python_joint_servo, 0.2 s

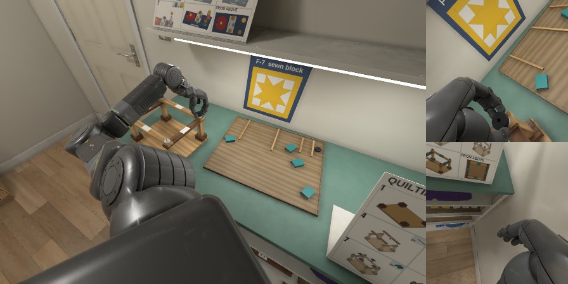R joints 119 101 -112 137 -105 83 -133, 277 -376 204, -25 4 -97, 95 -16 -26, 96, tips 15 -12 123, 21 106 124, 4 106 125, -13 107 122, -28 104 102. L joints -45 55 66 101 74 -72 -9, 259 637 170, 0 0 -100, -97 -23 0, 20, tips 16 -30 124, 24 -65 126, 6 -64 125, -10 -40 61, -21 -40 55. Torso joints 364. Base. Head 62 46. Camera 27 72 618, 33 61 -72, 88 -47 0
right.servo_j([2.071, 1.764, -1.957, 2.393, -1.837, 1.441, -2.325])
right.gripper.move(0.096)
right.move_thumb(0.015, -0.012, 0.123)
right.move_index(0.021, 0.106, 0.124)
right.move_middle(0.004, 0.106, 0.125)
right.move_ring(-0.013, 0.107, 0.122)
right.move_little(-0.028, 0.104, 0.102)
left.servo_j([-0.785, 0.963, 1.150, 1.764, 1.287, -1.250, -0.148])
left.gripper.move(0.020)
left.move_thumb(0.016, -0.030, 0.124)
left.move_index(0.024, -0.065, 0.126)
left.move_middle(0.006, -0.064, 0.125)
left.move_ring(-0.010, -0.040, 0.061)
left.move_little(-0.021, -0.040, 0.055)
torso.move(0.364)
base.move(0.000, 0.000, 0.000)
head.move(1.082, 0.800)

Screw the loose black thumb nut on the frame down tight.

left.servo_j([-0.734, 1.060, 1.116, 1.524, 1.619, -1.377, -0.770])
left.gripper.move(0.005)
left.move_thumb(0.015, -0.045, 0.119)
left.move_index(0.022, -0.056, 0.123)
left.move_middle(0.006, -0.057, 0.122)
left.move_ring(-0.010, -0.040, 0.059)
left.move_little(-0.021, -0.040, 0.053)
